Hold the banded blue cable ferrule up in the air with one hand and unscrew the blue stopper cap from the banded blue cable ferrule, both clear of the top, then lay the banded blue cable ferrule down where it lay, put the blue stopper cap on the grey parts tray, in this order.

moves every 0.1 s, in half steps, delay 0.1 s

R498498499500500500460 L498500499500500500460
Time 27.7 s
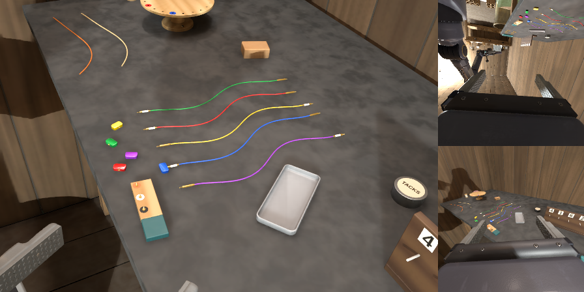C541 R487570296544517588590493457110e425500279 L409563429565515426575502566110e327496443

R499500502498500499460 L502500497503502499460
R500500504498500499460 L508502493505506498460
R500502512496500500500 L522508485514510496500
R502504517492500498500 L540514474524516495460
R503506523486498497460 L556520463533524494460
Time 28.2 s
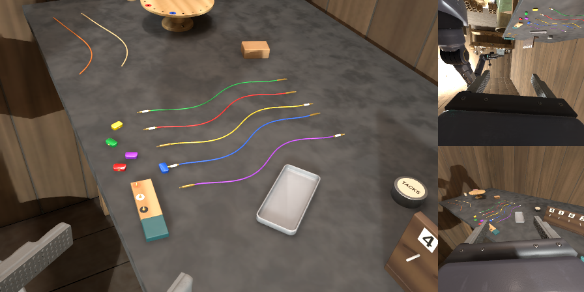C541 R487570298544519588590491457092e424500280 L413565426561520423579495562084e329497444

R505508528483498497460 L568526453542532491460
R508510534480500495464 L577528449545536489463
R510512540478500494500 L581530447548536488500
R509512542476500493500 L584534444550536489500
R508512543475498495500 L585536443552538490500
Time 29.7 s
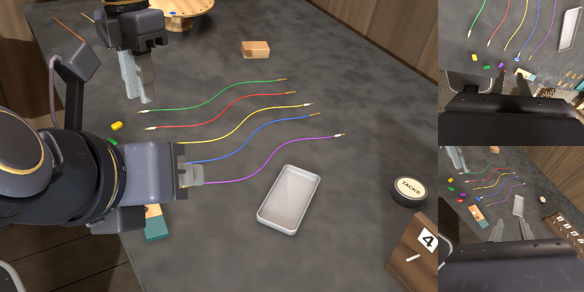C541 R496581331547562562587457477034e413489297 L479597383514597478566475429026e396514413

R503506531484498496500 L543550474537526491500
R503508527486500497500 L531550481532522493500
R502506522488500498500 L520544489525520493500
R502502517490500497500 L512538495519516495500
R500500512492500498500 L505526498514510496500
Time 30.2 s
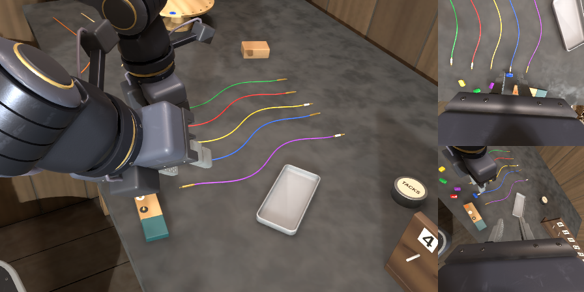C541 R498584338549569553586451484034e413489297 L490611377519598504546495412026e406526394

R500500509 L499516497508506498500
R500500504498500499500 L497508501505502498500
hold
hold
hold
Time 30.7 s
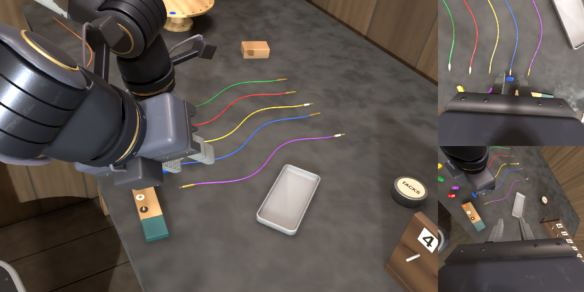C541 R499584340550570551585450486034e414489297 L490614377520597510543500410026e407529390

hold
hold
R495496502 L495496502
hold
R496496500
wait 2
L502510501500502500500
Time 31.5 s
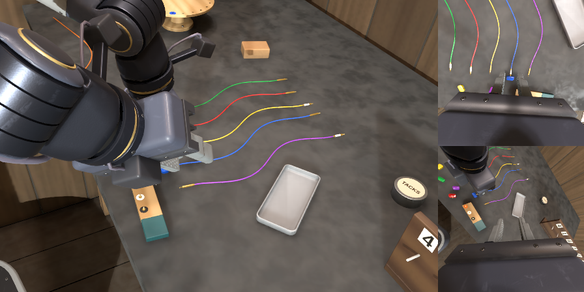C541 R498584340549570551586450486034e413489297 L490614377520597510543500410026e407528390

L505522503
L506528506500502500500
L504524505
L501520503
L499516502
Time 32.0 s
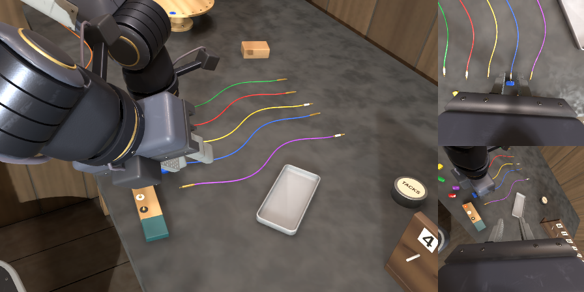C541 R499584340549570551586450486034e413489297 L491620378520598509542500409026e409533390

L499512502
L497506501
hold
hold
hold
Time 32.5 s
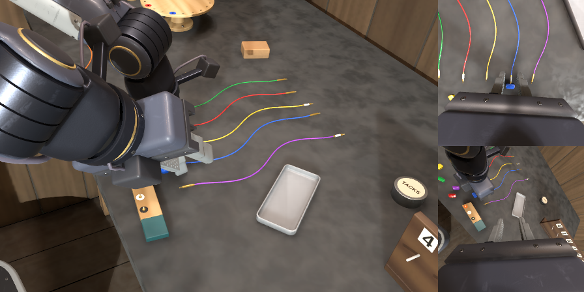C541 R498584340550570551585450486034e413489297 L492623378520597509542500409026e410534390

L498500499500502500474
hold
hold
hold
hold
hold
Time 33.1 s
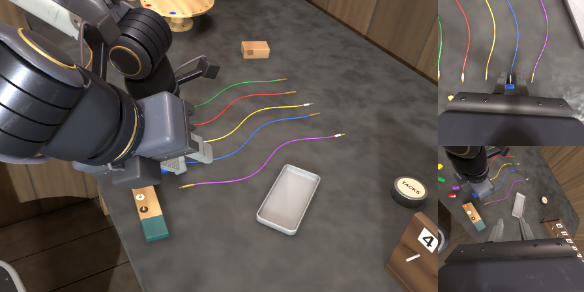C541 R498584340549570551586450486034e413489297 L492623377520598509541500409012e410534390

hold
R496498502 L496498502498498499500
R495498504 L497496501496498500500
R492498509 L497494501493496501500
R490500513 L497490501490494501500
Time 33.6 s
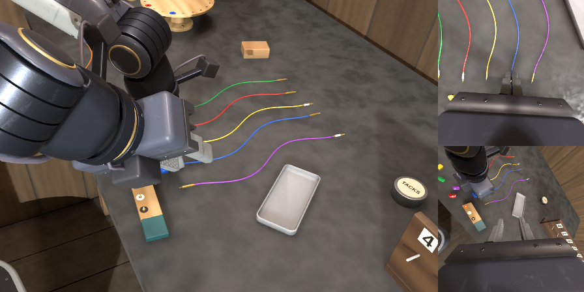C541 R498584340549570551586450486034e413489297 L491623378520598509542499409002e410534391

R489500515 L498488499487492502500
R487500518 L500486500483490502500
R484500523 L499484502479488504500
R483500525 L499482502476486505500
R482502531 L500480500473484503500
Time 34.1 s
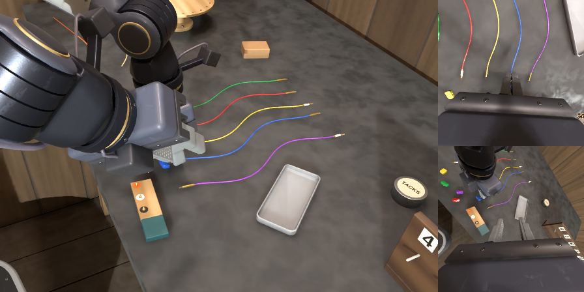C541 R496584345550570551585450486034e413489297 L492620378517598496550488414002e410534397

R483502534 L499478502470482504500
R483504534 L499480502469482506500
R483506534 L502478501469482506500
R483506534 L502478501469482506500
R485506535 L502478501469482506500
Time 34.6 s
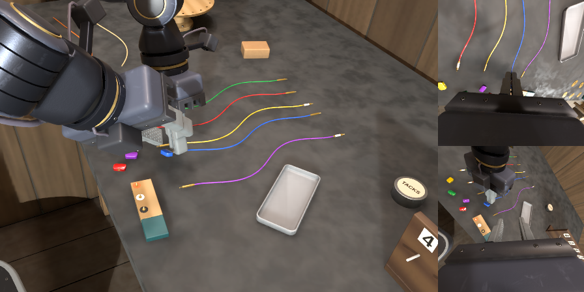C541 R492586354550570551585450486034e414489297 L492615378515595472564469430002e410534408

R487508536 L503480502469482506500
R487510534 L503480502470484504500
R490512534e538518482 L505482503470482504500
R493512533e545524477 L505480503470482504500
R498512529500502500500e546524480 L506484501474484506500
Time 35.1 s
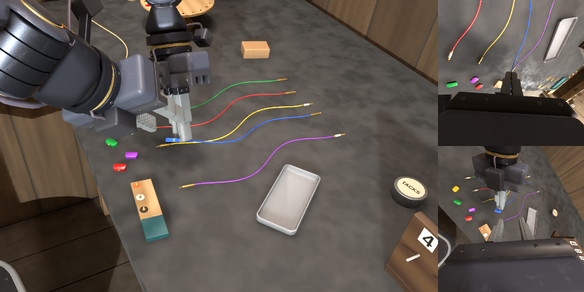C541 R489589364549571551586450486034e421492294 L494609379518584449576455453002e409537419

R499512527e546524484 L506486501476486505500
R501514523e544526488 L503488502477488503500
R500512521e540524490 L503488502480490503500
R501510514e533520494 L503488502483490502500
R505510512e530518496 L503490502486492501500
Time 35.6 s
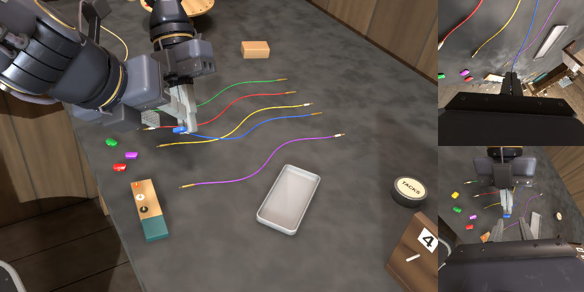C541 R489593371550571550586450485034e432498290 L496606379522572434583450474002e408541426

R504508509 L502494501490494501500
R502506505 L502496501492494502500
R501502503 L499494502493496501500
R499500502 L497496501496498500500
R497500501
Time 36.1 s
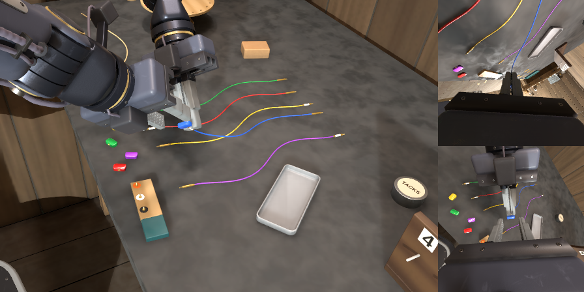C541 R491595373550571551586450485034e438502289 L497604379525565428585450484002e408542429

hold
hold
hold
hold
hold
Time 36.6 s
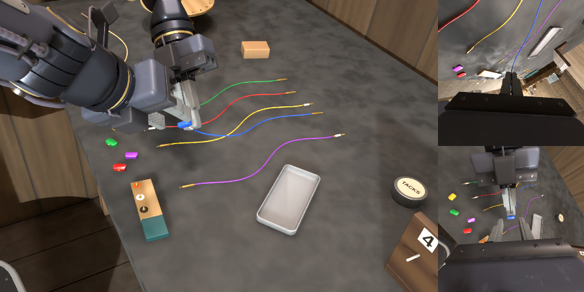C541 R491595373550571550586450485034e438502289 L497604379526564428585450485002e408543429

R502506505498500499496
R507514511
R509516512498502499500
R508512509499502497500
R507510508
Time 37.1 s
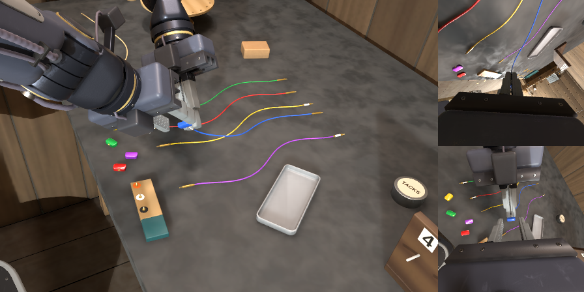C541 R493598375550571549585450485034e443505289 L497604379526565428585450485002e408542429

R505508507
R502506505
R500502504
hold
hold
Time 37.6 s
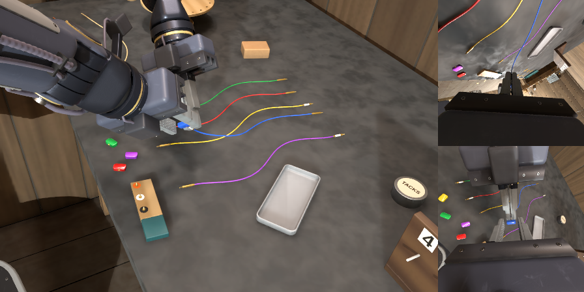C541 R494600376551571549585449485030e447509289 L497604379526565428585450485002e408542429

R498498499500500500486
hold
hold
hold
hold
hold
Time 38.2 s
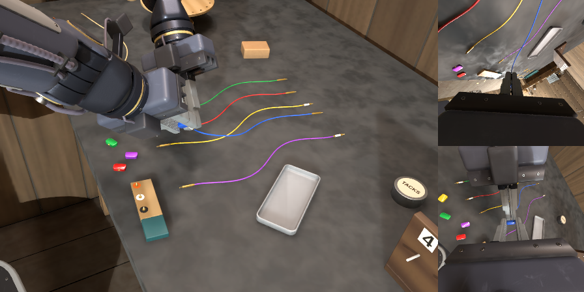C541 R495600376551571549585449485020e447509289 L497604379526564428585450485002e408542429

R497498501500500500496
L497498501
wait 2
R497498501486482488500
R497498501472462473500
R497498501457442458500
R498498499445424446500
R498498499442418444500
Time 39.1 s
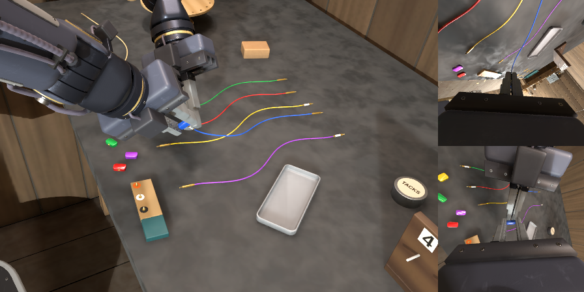C541 R495600377551571549573434518020e446506293 L497604379526564428585449485002e408543429

R497498501440418443500
R497498501439416440500
R497498501443418442500
R498498499442418444500
R497498501439416440500
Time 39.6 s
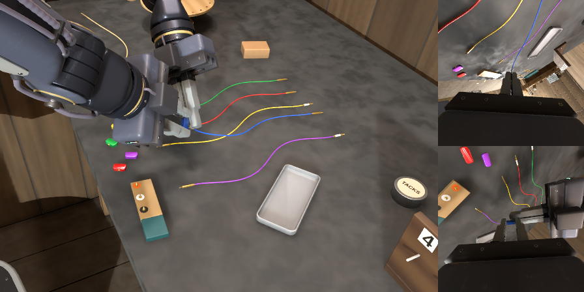C541 R495601377550571550492447584020e441500301 L497604379526565428585449485002e408542429

R497498501443420442500
R497498501441418441500
R497498501440416443500
R497498501440416443500e495492518
R497498501441416441500
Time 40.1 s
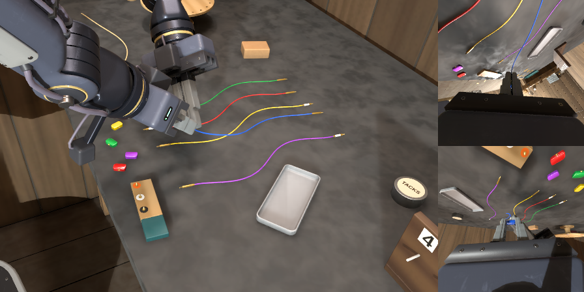C541 R494600377550571549419519555020e438496308 L497604379526565428585450485002e408542429

R497498498443418442500
R497498501441418441500
R497498501442420444500
R497498501454436456500
R497498501468454468511
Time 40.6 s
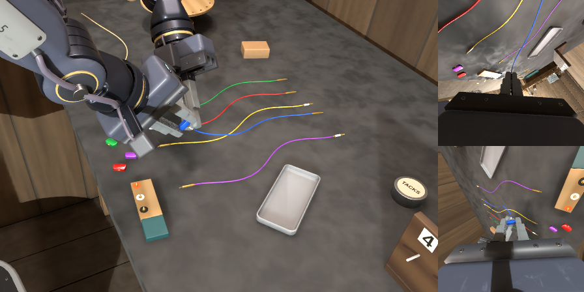C541 R494600376550571549432567472020e435494314 L497604379525565428585450485002e408542429

R497498501483476481500
hold
R498498499500500500500
R498498499502504504500
R497498501514518512500
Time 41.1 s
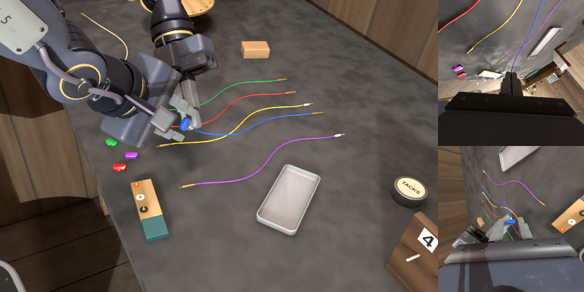C541 R494600376550571549459569441031e435494316 L497604379526564428585450485002e408542429

R497498501527536525500
R497498501542558540500
R497498501553576553500
R497498501557582558500
R498498499558582556500
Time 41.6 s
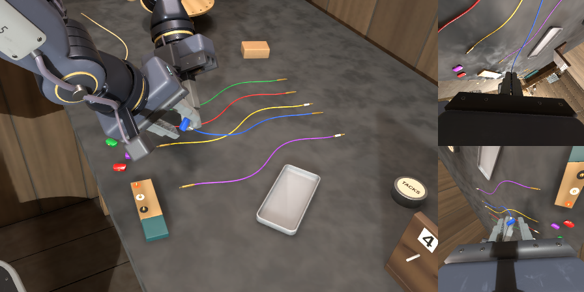C541 R494601377550571549423562488031e436495312 L497604379526565428585450485002e408542429

R497498501560584557500
R497498501558580556500
R497498501560582557500
R497498501560584557500e515516469
R496498500558582556500
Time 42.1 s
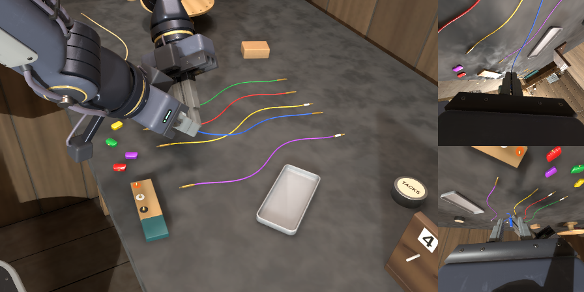C541 R495600377550571549431498573031e439497306 L497604379526565428585450485002e408542429

R498498499560582557500
R497498501560582557500
R497498501558580556500
R497498501558580556500
R498498499560582557500
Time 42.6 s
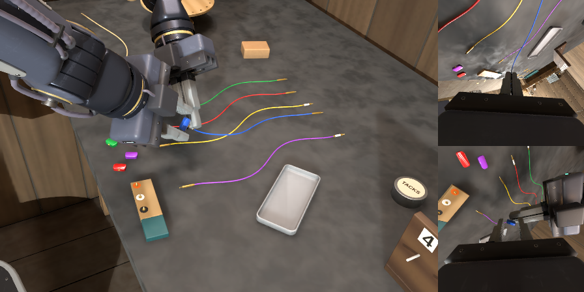C541 R494600377551571549517436575031e442502299 L497604379526564428585450485002e408543429

R497498501558582556500
R497498501558584556500
R497498501560582557500e523536463
R498498499560582557500
R498498499560584557500
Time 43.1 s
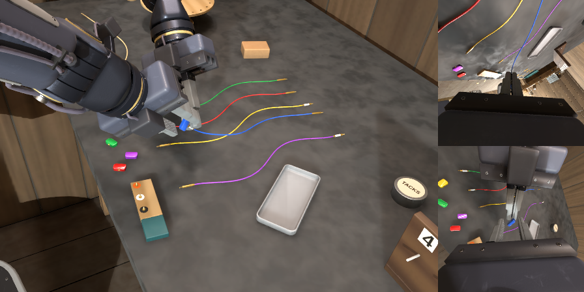C541 R494600377551571549583445493031e447508290 L497604379526564428585450485002e408542429

R497498501558580556500
R497498501558582556500e526552462
R497498501558582556500
R497500501558582556500
R497500501558582556500
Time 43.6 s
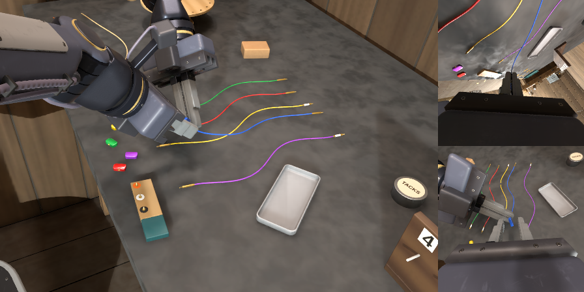C541 R494600376550571549555517418031e453521280 L497604379526565428585450485002e408542429

R497498501558582556500
R497498501558582556500e522570473
R497498501548566545500
R499498502532548532500
R497498501518526517500
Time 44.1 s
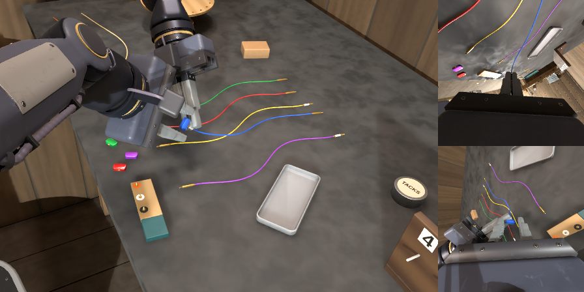C541 R494601376550571549477565428031e458537273 L497604379526565428585450485002e408543429

R497498501
hold
hold
R497498501500500500486
hold
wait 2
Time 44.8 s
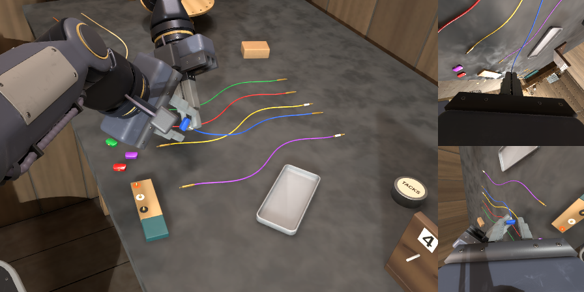C541 R494600376550571549459569441031e459539272 L497604379526565428585450485002e408542429

hold
hold
R497498501498498496500
R497498501487482486495
R497498501474464474500
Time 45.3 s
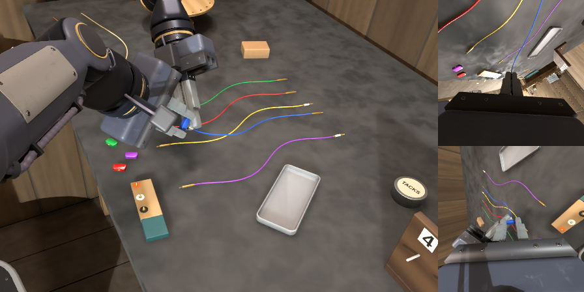C541 R494600376551571549462569439020e459539272 L497604379526565428585450485002e408542429

R498498499458442460500
R497498501446424449500e484446521
R497498501442420444500
R497498501443418442500
R497498501441416441500
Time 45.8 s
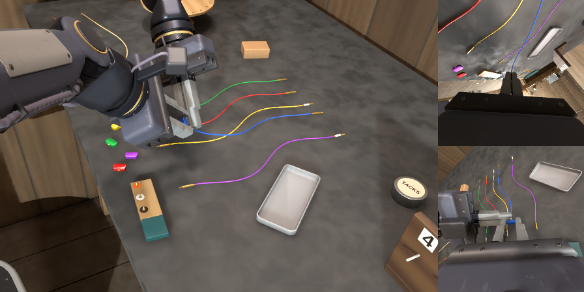C541 R494601377551571549537533413019e455526277 L497604379526565428585450485002e408543429

R498498499441418441500
R497498501442418444500e481456533
R497498501440418443500
R497498501439416440500
R497498501441416441500
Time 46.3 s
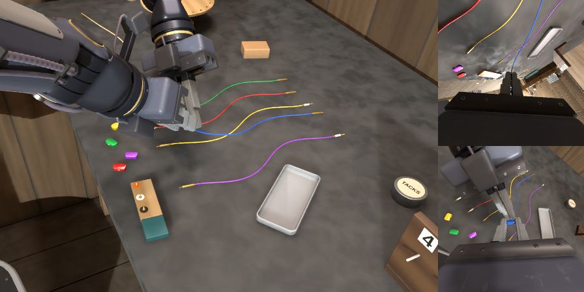C541 R494600376551571549585466461019e449512287 L497604379526565428585450485002e408543429

R497498501440416443500
R497498501440416443500
R497498501442418444500
R497498501443418442500
R497498501441416441500
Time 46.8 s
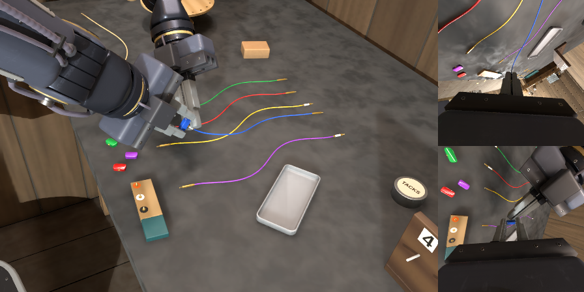C541 R494600376551571549538430561019e443503296 L497604379526565428585450485002e408543429

R497498501440418443500
R497498501440418443500
R497498501441416441500
R497498501441416441500
R497498501442420444500
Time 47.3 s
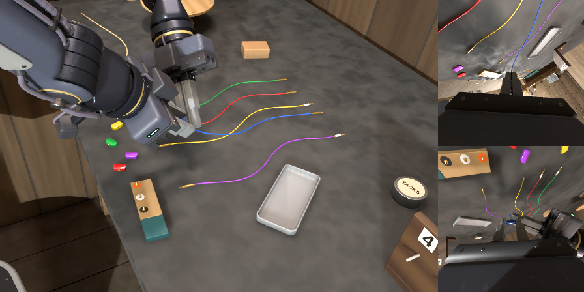C541 R494600376550571550446481582019e440498304 L497604379526565428585450485002e408543429

R497498501440418443500
R497498501443418442500e498494515
R497498501443418442500
R498500499441416441500
R497498501442418444500
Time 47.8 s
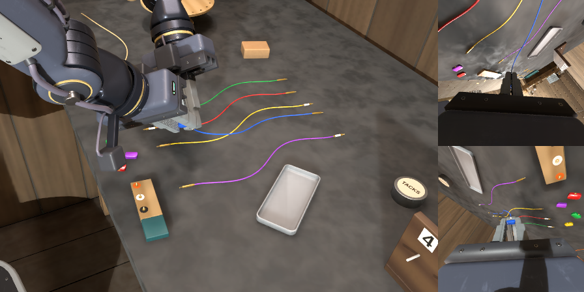C541 R494600376550571549416553510019e437496310 L497604379526565428585450485002e408542429

R497498501444422445500
R497498501455436454500
R497498501466454467511
R498498499482476483500
R497498501
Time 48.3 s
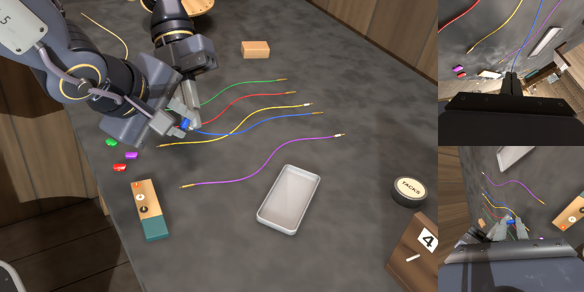C541 R494600376550571549458569442019e435494315 L497604379525565428585450485002e408542429

hold
hold
hold
R497498501502504501500
R497498501512518511500
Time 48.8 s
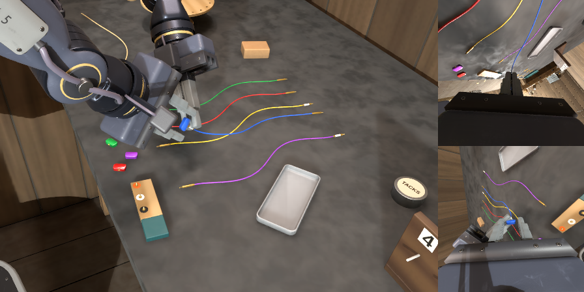C541 R494600376550571549459570441030e435494315 L497604379526564428585450485002e408542429

R497498501526536526500
R498498499542558540500
R498498499554574551500
R497498501558582556500
R497498501559584559500
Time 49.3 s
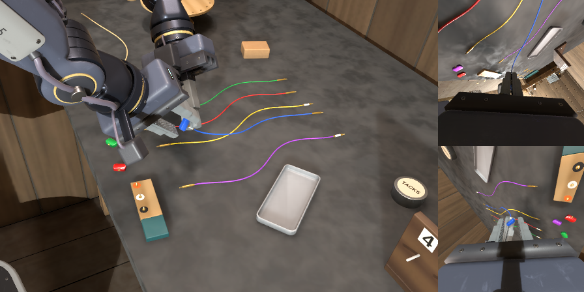C541 R494600376550571549424563487030e436495312 L497604379526564428585450485002e408542429

R496498502560582557500e514512471
R498498499560582557500
R498498499560582557500
R497496501558582556500
R497498501557582558500
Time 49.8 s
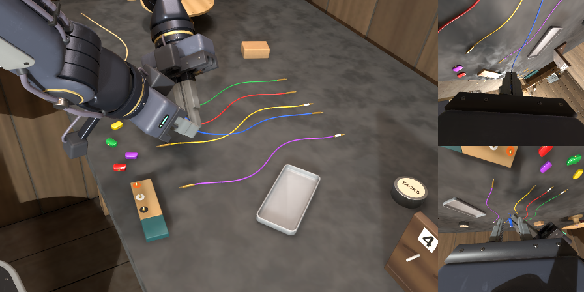C541 R494600376551571549437491577030e439498305 L497604379526565428585450485002e408543429

R497498501560582557500
R497498501560582557500
R498498499560582557500
R497498501560584557500e520524468
R497498501560584557500
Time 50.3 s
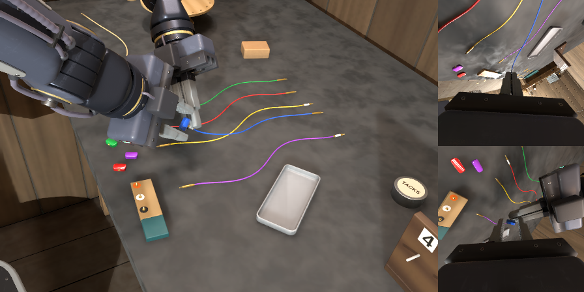C541 R494600376551571549526433569030e442501299 L497604379526564428585450485002e408542429

R497498501558580556500
R497498501560582557500
R498498499558582556500
R497498501560584557500e524540461
R497498501560584557500
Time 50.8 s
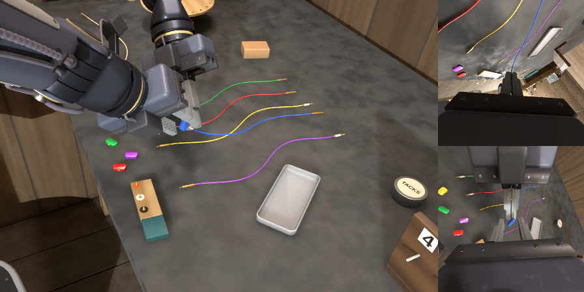C541 R494600376551571549585451483030e447508290 L497604379526564428585450485002e408542429

R498500499558582556500
R497498501560584557500
R497498501560584557500e526560462
R497498501560584557500
R498500499560584557500
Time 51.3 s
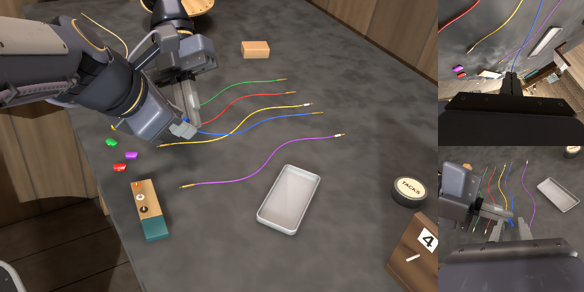C541 R494600376551571548548524415030e453521280 L497604379526564428585450485002e408542429

R497498501560582557500
R497498501556580555500e521566475
R499498502544564543500
R499498502533548530500
R497498501519524515500
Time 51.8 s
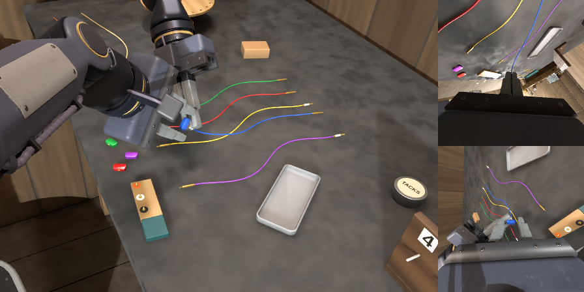C541 R494600376550572549471567432030e458537273 L497604379526565428585450485002e408543429

R496498500506508506500
hold
hold
R497500501500498500486
hold
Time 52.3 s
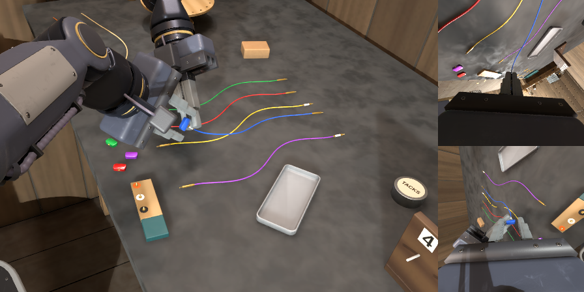C541 R494600376550571549458569441030e459540272 L497604379526564428585450485002e408543429

hold
hold
R497498501498498496500
R497498501487482486500
R497498501474464474495
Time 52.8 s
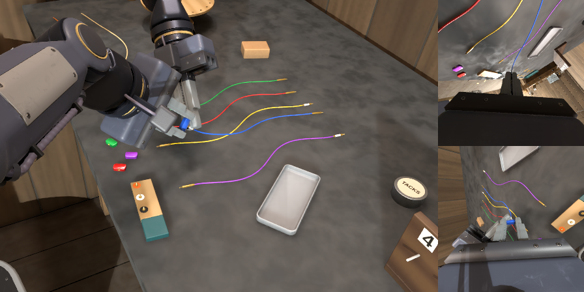C541 R494600376550571549462569439020e459540272 L497604379525565428585450485002e408543429

R498498499458442460500
R497498501446424449500e485446522
R497498501443420442500
R497498501441418441500
R498498499440418443500
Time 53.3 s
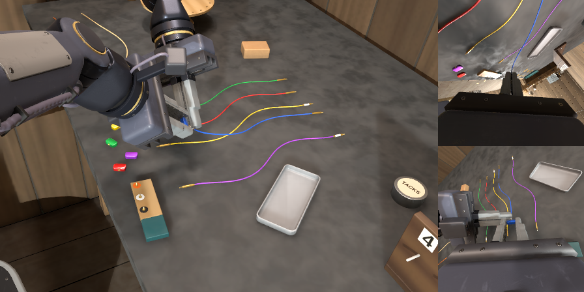C541 R494601376551571549537533413019e455527277 L497604379526565428585450485002e408542429

R497496501442418444500
R497496501442418444500e482456531
R497498501443418442500
R497498501441416441500
R497498501440418443500
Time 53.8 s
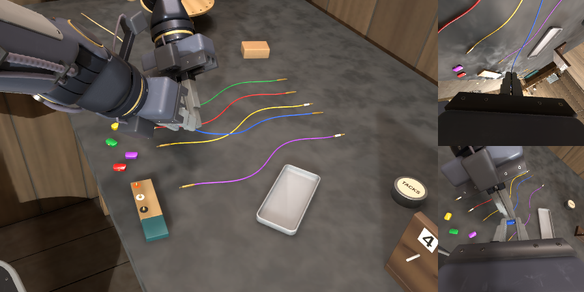C541 R494600376551571549586459470019e449513286 L497604379526565428585450485002e408542429

R497498501440416443500
R497498501442416444500
R497498501441416441500
R497498501441418441500
R497498501439416440500
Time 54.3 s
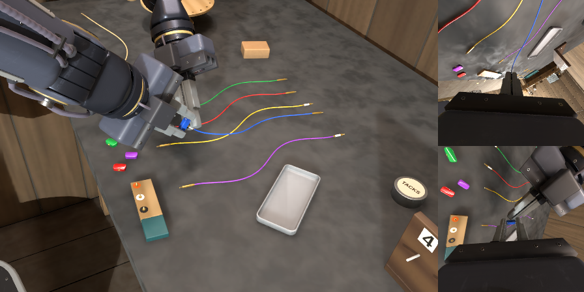C541 R494600376551570550538430561019e444503296 L497604379526565428585450485002e408542429

R497498501440418443500
R497498501440418443500
R497498501440418443500
R496498500442420444500
R497498501443418442500
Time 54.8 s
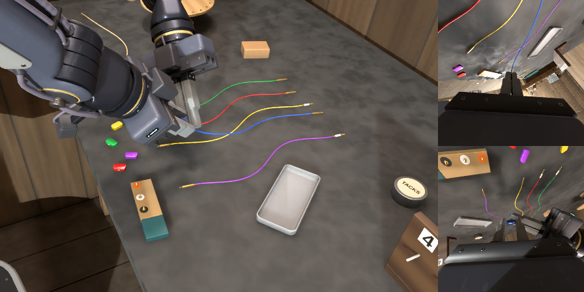C541 R494600376550571549447481582019e440498304 L497604379525564428585450485002e408542429

R497498501441416441500e496494516
R497498501440418443500
R497498501440418443500
R497498501442420444500
R498498499443418442500
